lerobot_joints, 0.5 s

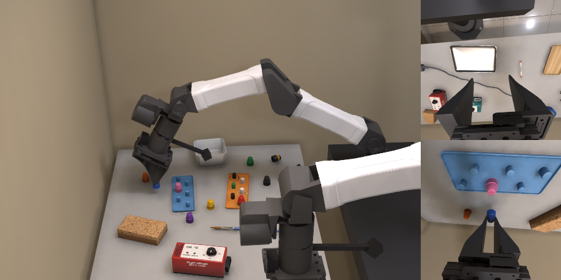R joints 0 61 44 46 90 0, 643 -302 49, 49 0 -87, 1 100 0, 16. L joints 0 4 98 78 90 1, 306 302 190, 1 0 -100, -2 100 0, 75. Camera 469 1142 1044, 2 -85 -52, -100 0 -4
{"right_j1.pos": -0.1, "right_j2.pos": 61.0, "right_j3.pos": 43.8, "right_j4.pos": 46.1, "right_j5.pos": 90.1, "right_j6.pos": 0.3, "right_grip.pos": 21, "left_j1.pos": -0.4, "left_j2.pos": 3.5, "left_j3.pos": 97.7, "left_j4.pos": 78.4, "left_j5.pos": 90.2, "left_j6.pos": 0.7, "left_grip.pos": 100}

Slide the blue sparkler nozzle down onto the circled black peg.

{"right_j1.pos": -3.6, "right_j2.pos": 33.2, "right_j3.pos": 82.5, "right_j4.pos": 33.6, "right_j5.pos": 88.5, "right_j6.pos": -2.6, "right_grip.pos": 7, "left_j1.pos": -0.4, "left_j2.pos": 3.5, "left_j3.pos": 97.7, "left_j4.pos": 78.4, "left_j5.pos": 90.2, "left_j6.pos": 0.7, "left_grip.pos": 100}
